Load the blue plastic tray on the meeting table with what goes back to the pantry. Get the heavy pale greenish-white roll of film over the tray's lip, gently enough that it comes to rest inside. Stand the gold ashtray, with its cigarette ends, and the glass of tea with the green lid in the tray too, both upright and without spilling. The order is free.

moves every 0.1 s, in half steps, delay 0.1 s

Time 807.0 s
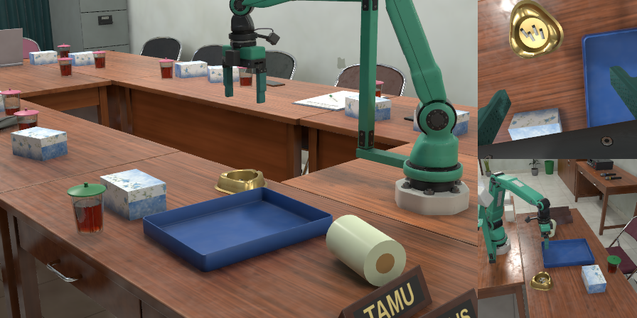C516 R501580654500600500564500423110

hold
R506504487500496500500
R516510468500492500500
R529518435500484500500
R543526403500476500500
R554532381500470500500
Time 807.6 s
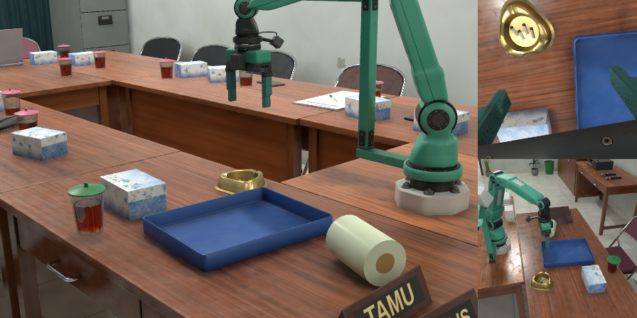C516 R504582646500600500569500427110

R559534373500466500500
R559536373500462500500
R558536371500460500500
R560536370500458500500
R560536370500456500500
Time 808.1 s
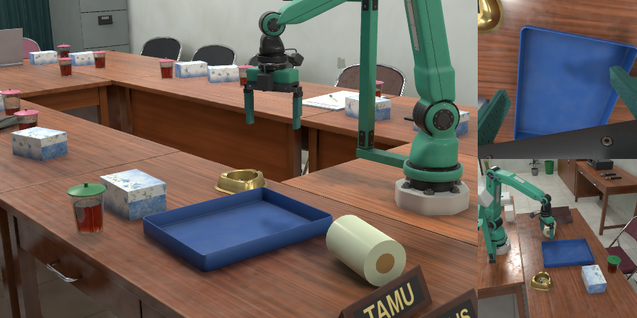C516 R518590618500600500586500450110

R560536370500456500500
R558536371500454500500
R558536371500454500500
R558536369500454500500
R560536368500454500500
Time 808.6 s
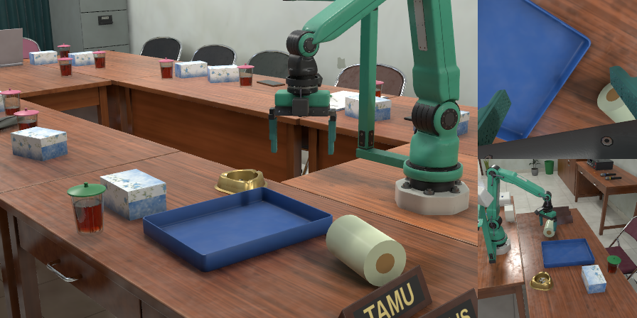C516 R534599586500600500599500487110

R560536368500456500500
R558538369500456500500
R558540371500458500500
R557544371500460500500
R555548373500464500500
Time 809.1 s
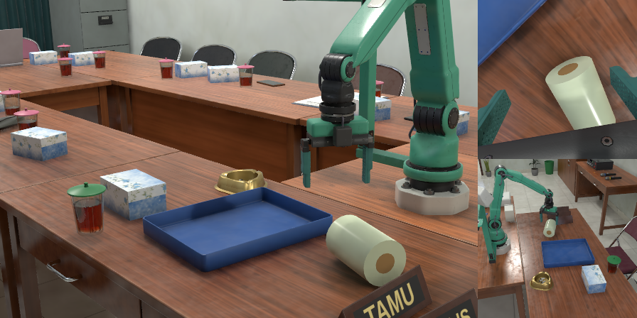C516 R546607560500600500598500517110

R547550392500470500500
R535548420500478500500
R521536451498486500500
hold
hold
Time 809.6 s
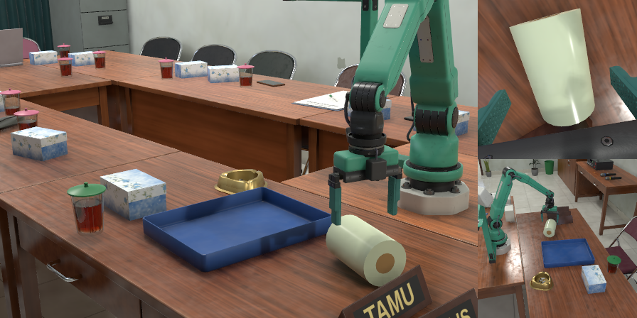C516 R556617541500600500593500536110

hold
hold
R500524500
R500548500
R500572500
R500580500500500500500
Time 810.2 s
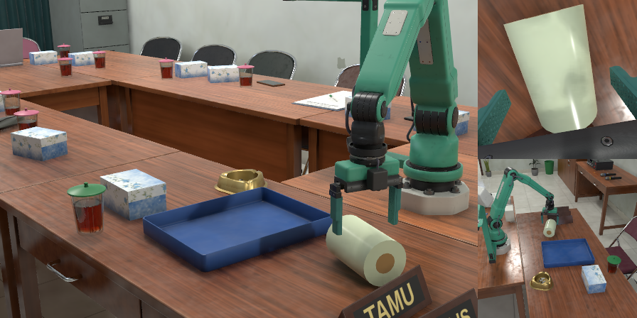C516 R556623540500600500593500536110

R500578500
R500568500
R500542500
hold
hold
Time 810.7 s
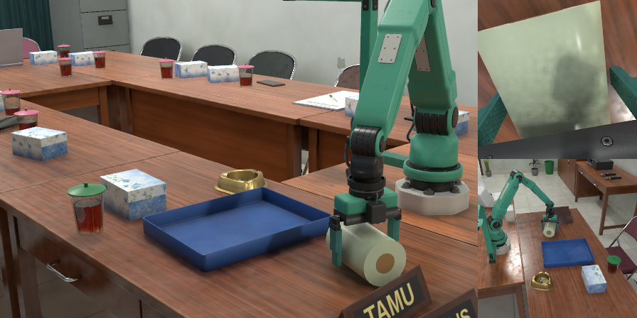C516 R556637540500600500593500536110

hold
R500500500500500500460
R500500500500500500460
R500500500500500500460
R500500500500500500490
R500498500500500500490
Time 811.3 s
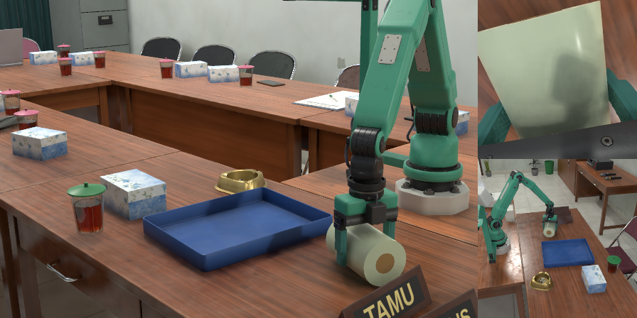C516 R556637540500600500593500536089

R498480500500500500490
R492460503
R463440513
R433430528500498500500
R409440539500496500500
R397454545
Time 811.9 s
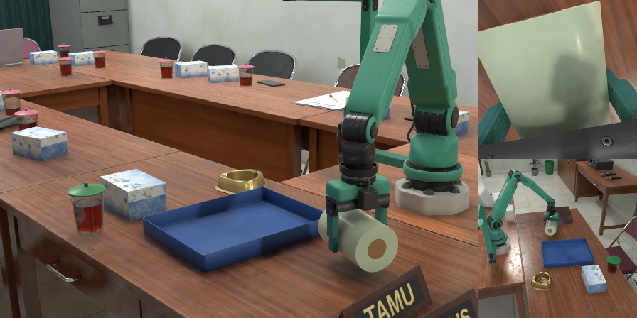C516 R550629542500600500593500536089

R390470548500494500500
R388478550500494500500
R386484550500492500500
R386486550498490500500
R386488550498490502500
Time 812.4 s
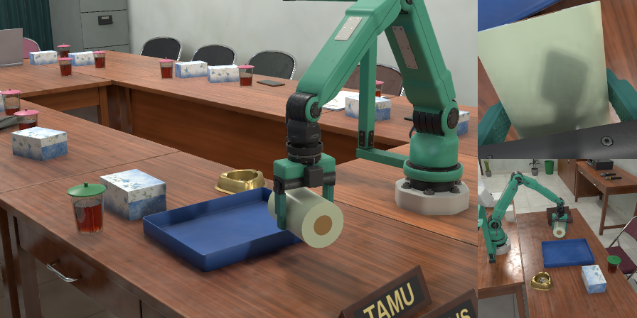C516 R526622553501600501591499541089

R386490550498488502500
R386492548500488500500
R386496548500486500500
R388500550500486500500
R394504547500486502500
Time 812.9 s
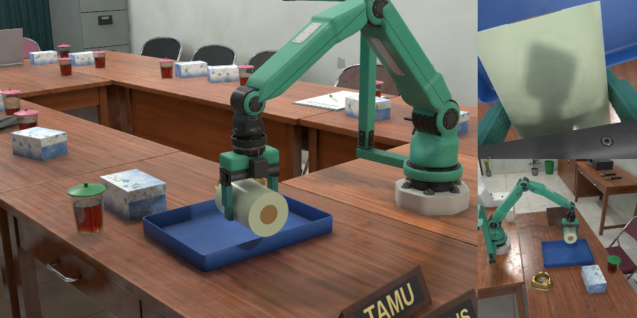C516 R500621564501600500587499549089

R413512539500488502500
R439516527500490502500
R465512513
R486504504
hold
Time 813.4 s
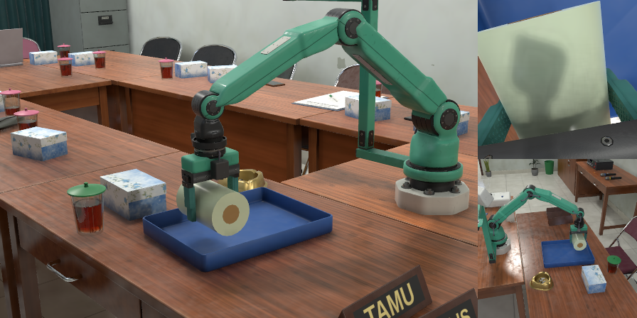C516 R482625571500600500582500557089

R500496500500500500500
hold
R500498500
R500514500
R500532500
R500544500
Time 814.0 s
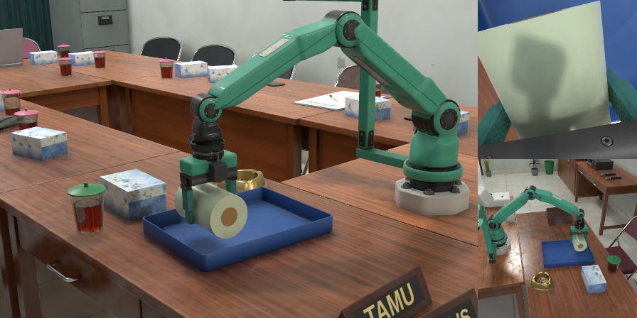C516 R482626571500600500582500557089

R500546500
R500536498
R500526500
hold
R500502500
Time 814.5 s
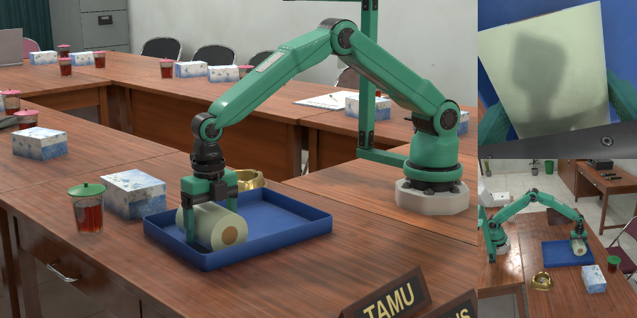C516 R481636571500600500582500557089

hold
hold
R500500500500500500513
hold
hold
hold
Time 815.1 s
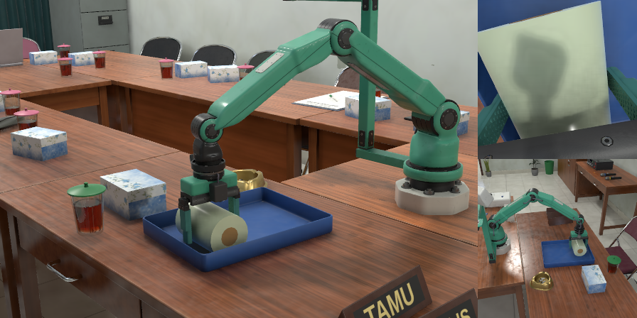C516 R481636571500600500582500557102

R502488500
R502462500
R503428508500508500500
R503398520498518502500
R508402543497540506500
R514430569495566509500
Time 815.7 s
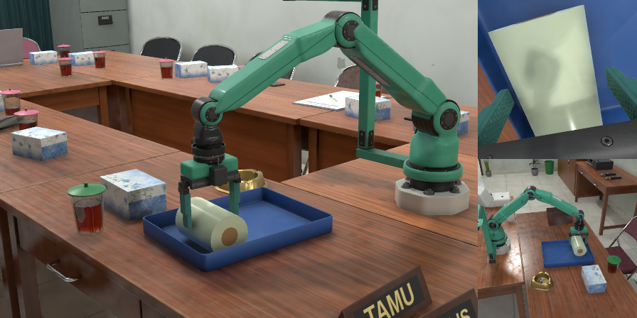C516 R482625572499600500585501553102

R520464588491586511500
R522484598490594512500
R522494600488596514500
R520498600488596512500
R520502600486596512500
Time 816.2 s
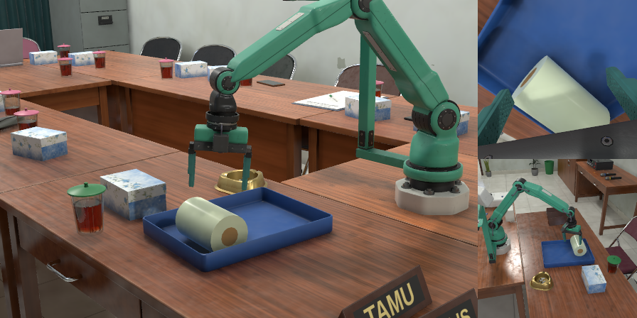C516 R485615591489599497599511493102

R520506598484594512500
R520508598484594512500
R520508598482594513500
R520508600480596513500
R520508600480594513500
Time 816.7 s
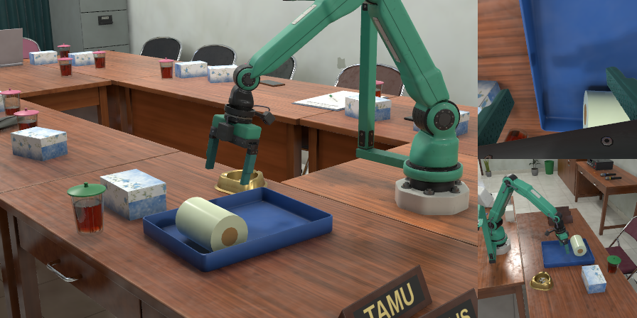C516 R490616614476597497566513426102

R518508600478594513500
R518508600478594513500
R518510600476594516500
R518512600476592516500
R518514600474592518500
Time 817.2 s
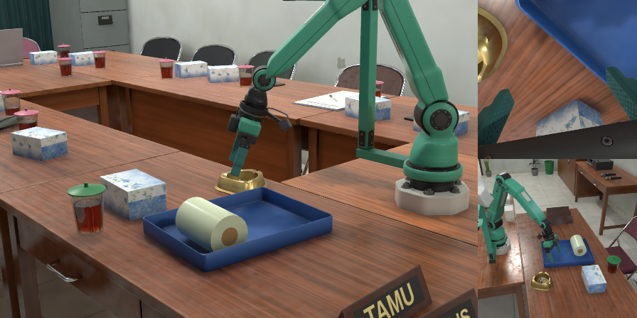C516 R493618636465594502496500400102

R517518603475592520500
R513522593476582519500
R507526576480564515500
R501522552487542510500
hold
